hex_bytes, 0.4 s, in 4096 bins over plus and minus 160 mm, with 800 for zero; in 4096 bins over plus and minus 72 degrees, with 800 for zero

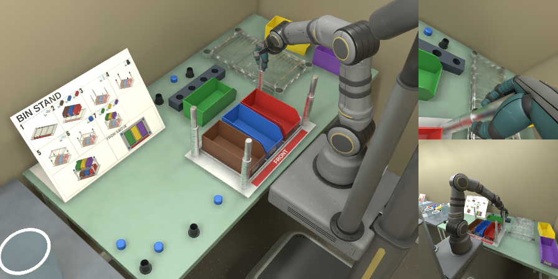R 185 978 1225, 1 100 -2, -27 2 96, 26, tips 13 20 105, 17 59 106, 4 59 106. Base. Camera 1146, 1 74 67, 100 -1 0

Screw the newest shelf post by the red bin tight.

8038037FA7FE7FD4CBAF3800800800800800800800800800800800800
